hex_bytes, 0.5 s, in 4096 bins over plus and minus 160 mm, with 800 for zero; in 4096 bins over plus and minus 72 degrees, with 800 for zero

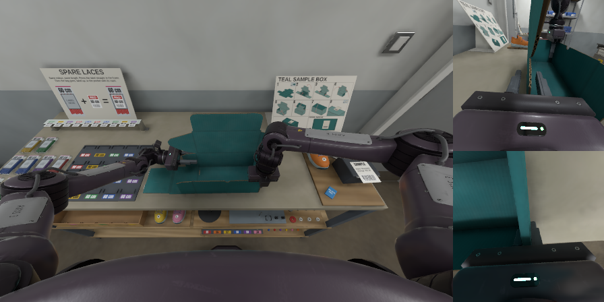R 138 601 281, 0 100 -1, 100 0 2, 9. L -145 567 398, 100 6 1, 1 3 -100, 30. Base. Head 0 52. Camera 1495, 0 79 61, 100 0 0

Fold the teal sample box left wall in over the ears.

800800800800800800F5579189A5E78197667D5B91800800800800800
